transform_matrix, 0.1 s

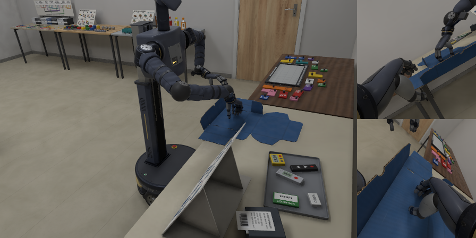R 467 34 763, 0 2 -100, 6 100 2, 40, tips 16 20 124, 21 74 125, 4 74 125, -12 75 121, -28 77 109. L 298 231 823, 56 -28 -78, -80 7 -60, 70, tips 15 -5 124, 21 -89 125, 4 -90 125, -12 -90 121, -28 -91 108. Base. Camera 987 -1339 1543, -48 73 -48, 85 52 -6
right matrix: -0.998 0.062 -0.001 0.467 0.062 0.998 0.016 0.034 0.002 0.016 -1.000 0.763; gripper: 0.040; thumb: 0.016 0.020 0.124; index: 0.021 0.074 0.125; middle: 0.004 0.074 0.125; ring: -0.012 0.075 0.121; little: -0.028 0.077 0.109
left matrix: -0.228 -0.795 0.562 0.298 -0.956 0.074 -0.283 0.231 0.184 -0.602 -0.777 0.823; gripper: 0.070; thumb: 0.015 -0.005 0.124; index: 0.021 -0.089 0.125; middle: 0.004 -0.090 0.125; ring: -0.012 -0.090 0.121; little: -0.028 -0.091 0.108
base: 0.000 0.000 0.000

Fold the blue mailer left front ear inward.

right matrix: -0.998 0.061 0.000 0.468 0.061 0.998 0.016 0.030 0.001 0.016 -1.000 0.765; thumb: 0.016 0.019 0.124
left matrix: -0.218 -0.823 0.524 0.302 -0.951 0.058 -0.305 0.247 0.221 -0.565 -0.795 0.825; thumb: 0.015 -0.004 0.124; index: 0.021 -0.090 0.125; ring: -0.013 -0.090 0.121; little: -0.028 -0.091 0.109
